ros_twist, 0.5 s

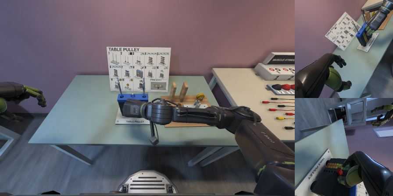R 413 70 136, 66 4 -75, -1 100 5, 18, tips 14 23 125, 15 69 125, 6 43 74, -10 40 66, -21 39 59. L 312 395 277, 0 0 -100, -90 43 0, 53, tips 15 -13 125, 24 -80 125, 6 -81 125, -10 -40 66, -21 -40 59. Base. Head 0 49. Camera 99 2 583, 66 0 -75, 0 -100 0

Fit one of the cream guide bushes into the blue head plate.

right_twist: {linear: {x: -0.051, y: -0.095, z: 0.221}, angular: {x: 0.02, y: 0.32, z: -0.20}}
right_gripper: {position: 0.025}
right_thumb: {thumb_x: 0.002, thumb_y: -0.010, thumb_z: -0.002}
right_index: {index_x: 0.000, index_y: 0.013, index_z: 0.000}
right_middle: {middle_x: 0.000, middle_y: 0.000, middle_z: 0.000}
right_ring: {ring_x: 0.000, ring_y: 0.000, ring_z: 0.000}
right_little: {little_x: 0.000, little_y: 0.000, little_z: 0.000}
left_twist: {linear: {x: -0.001, y: 0.000, z: 0.000}, angular: {x: 0.00, y: 0.00, z: 0.00}}
left_gripper: {position: 0.053}
left_thumb: {thumb_x: 0.000, thumb_y: 0.000, thumb_z: 0.000}
left_index: {index_x: 0.000, index_y: 0.000, index_z: 0.000}
left_middle: {middle_x: 0.000, middle_y: 0.000, middle_z: 0.000}
left_ring: {ring_x: 0.000, ring_y: 0.000, ring_z: 0.000}
left_little: {little_x: 0.000, little_y: 0.000, little_z: 0.000}
cmd_vel: {linear: {x: 0.000, y: 0.000}, angular: {z: 0.000}}
head: {pan: 0.00, tilt: 0.00}
